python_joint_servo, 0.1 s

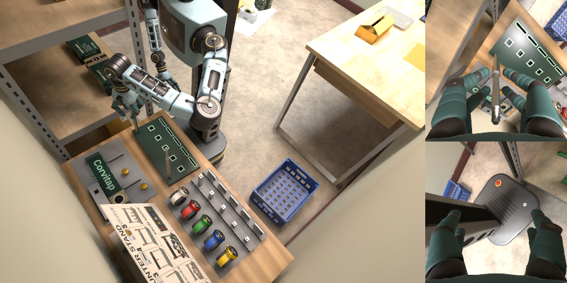R joints -23 52 -62 89 123 -8 5, 63 -168 591, 6 61 -79, 63 -64 -45, 112, tips 19 -66 131, 19 66 131, -19 66 131, -19 -66 131. L joints 79 54 -68 115 90 -105 12, 424 200 1047, 0 0 -100, -66 75 0, 20, tips 19 18 131, 19 -18 131, -19 -18 131, -19 18 131. Torso joints 725. Base. Camera 589 856 1880, -36 -39 -85, -82 57 9
right.servo_j([-0.394, 0.916, -1.091, 1.547, 2.151, -0.139, 0.081])
right.gripper.move(0.112)
right.move_thumb(0.019, -0.066, 0.131)
right.move_index(0.019, 0.066, 0.131)
right.move_middle(-0.019, 0.066, 0.131)
right.move_ring(-0.019, -0.066, 0.131)
left.servo_j([1.383, 0.941, -1.183, 2.013, 1.571, -1.827, 0.201])
left.gripper.move(0.020)
left.move_thumb(0.019, 0.018, 0.131)
left.move_index(0.019, -0.018, 0.131)
left.move_middle(-0.019, -0.018, 0.131)
left.move_ring(-0.019, 0.018, 0.131)
torso.move(0.725)
base.move(0.000, 0.000, 0.000)

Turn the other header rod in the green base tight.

right.servo_j([-0.393, 0.917, -1.093, 1.548, 2.150, -0.137, 0.083])
left.servo_j([1.368, 0.980, -1.164, 2.062, 1.582, -1.829, 0.900])
left.move_middle(-0.019, -0.017, 0.131)
